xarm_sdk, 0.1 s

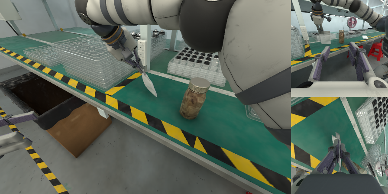R 577 -98 151, 26 -53 -81, 6 -83 56, 2. L 367 217 135, 14 -99 0, -99 -14 0, 56. Camera 166 -21 347, 73 -18 -65, -24 -97 0
right.set_servo_cartesian([576.8, -98.5, 150.8, 145.5, -10.4, 11.2])
right.set_gripper_position(13)
left.set_servo_cartesian([367.2, 216.9, 135.5, 54.8, -89.9, 43.4])
left.set_gripper_position(398)

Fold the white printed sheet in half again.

right.set_servo_cartesian([590.0, -97.8, 147.0, 141.3, -8.0, 22.0])
right.set_gripper_position(1)
left.set_servo_cartesian([367.2, 217.0, 135.5, 49.3, -89.9, 48.8])
